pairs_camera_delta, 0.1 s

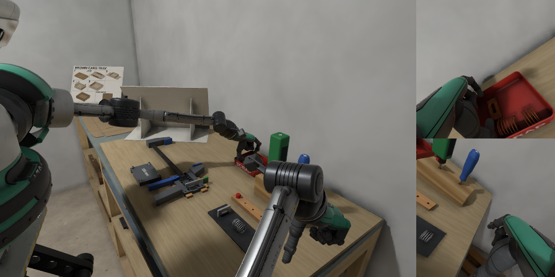R 197 209 478, -1 91 40, 84 -21 49, 71, tips 15 -12 123, 15 105 124, 7 43 75, -9 40 66, -21 39 59. L 171 77 991, 18 89 42, -83 37 -42, 31, tips 16 -15 109, 16 -78 108, 7 -45 64, -10 -42 58, -21 -41 53. Base. Camera 508, 0 -92 -40

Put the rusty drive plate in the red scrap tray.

R: position x=+0 y=+0 z=+1 grip=-1 thumb thumb_x=+0 thumb_y=+0 thumb_z=+0 index index_x=+0 index_y=+1 index_z=-1 middle middle_x=+0 middle_y=+0 middle_z=+0 ring ring_x=+0 ring_y=+0 ring_z=+0 little little_x=+0 little_y=+0 little_z=+0 | L: position x=-2 y=-3 z=-1 rotation rx=+0.5 ry=+0.1 rz=-0.3 grip=+4 thumb thumb_x=-1 thumb_y=+3 thumb_z=+0 index index_x=-1 index_y=-1 index_z=+0 middle middle_x=+0 middle_y=+0 middle_z=+0 ring ring_x=+0 ring_y=+1 ring_z=+0 little little_x=+0 little_y=+0 little_z=+0 | base forward=+0 left=+0 turn_left=+0.0
